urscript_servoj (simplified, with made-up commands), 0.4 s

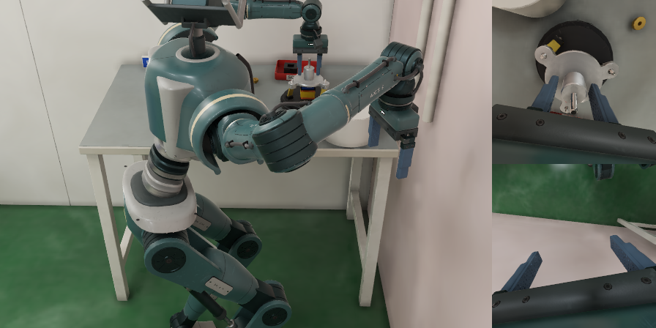R joints 3 118 17 113 124 -96 28, 331 -374 316, 0 0 -100, 0 100 0, 110. L joints 93 65 -92 92 91 -91 96, 476 390 133, 0 1 -100, -94 34 0, 49. Torso joints 295. Base. Camera -213 -1224 977, 23 79 -57, 96 -29 -2
right: servoj([0.0575, 2.0609, 0.2918, 1.9719, 2.1599, -1.6713, 0.4911])
right: rq_move(0)
left: servoj([1.6198, 1.1405, -1.6017, 1.5983, 1.5823, -1.5856, 1.6830])
left: rq_move(141)
set_torso([0.295])
set_base([0.000, 0.000, 0.0000])

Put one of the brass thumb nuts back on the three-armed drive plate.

left: servoj([1.6734, 1.1337, -1.5624, 1.5873, 1.6070, -1.6742, 1.6806])
set_base([0.000, 0.000, -0.0002])
